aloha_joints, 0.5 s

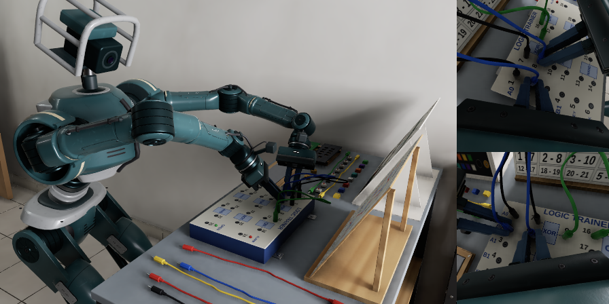R joints 111 5 -120 91 64 -52 89, 571 50 65, 66 15 -74, 23 -97 0, 11. L joints 92 31 -100 59 138 -70 -77, 590 110 63, -5 -67 -74, -100 8 0, 11. Torso joints 267. Base. Camera 742 -1000 600, -27 89 -36, 96 30 0
[1.611, 0.533, -1.746, 1.024, 2.401, -1.216, -1.347, 0.10, 1.935, 0.094, -2.088, 1.588, 1.112, -0.911, 1.549, 0.10, 0.267, 0.000, 0.000, 0.000]

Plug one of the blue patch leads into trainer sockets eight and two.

[1.611, 0.528, -1.743, 1.012, 2.400, -1.224, -1.349, 0.20, 1.937, 0.098, -2.087, 1.595, 1.105, -0.913, 1.556, 0.20, 0.267, 0.000, 0.000, 0.000]
